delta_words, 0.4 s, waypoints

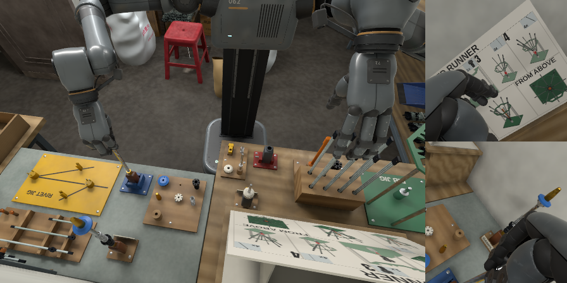R -285 530 366, 0 100 6, 23 6 -97, 0, tips 16 38 123, 24 50 124, 6 56 124, -14 42 57. L 235 349 280, 0 100 0, 8 0 100, 96, tips 17 13 122, 29 -106 123, 6 -107 125, -18 -107 121. Base. Camera 778, -1 82 58, 100 1 0

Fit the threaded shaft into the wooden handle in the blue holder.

R left 1 down 1 near 2 tipaway 9 cw 51 tipright 2 open 1t502512496i500497500m500493497r500499500 L left 1 up 1 tipaway 0 B500500500
